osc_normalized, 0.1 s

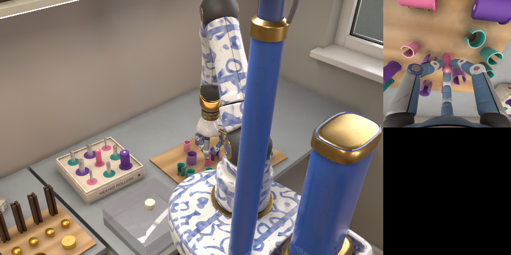R 367 -207 843, 0 -1 -100, 48 88 -1, 18, tips 0 -17 147, 14 9 147, -15 8 147. Base. Camera -419 674 1750, 58 -59 -56, -70 -71 2

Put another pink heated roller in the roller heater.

[0.000, 0.000, 0.000, 0.000, 0.000, 0.000, 1.00, 0.000, 0.037, -0.018, -0.048, -0.027, -0.024, 0.048, -0.027, -0.024, 0.000, 0.000, 0.000]
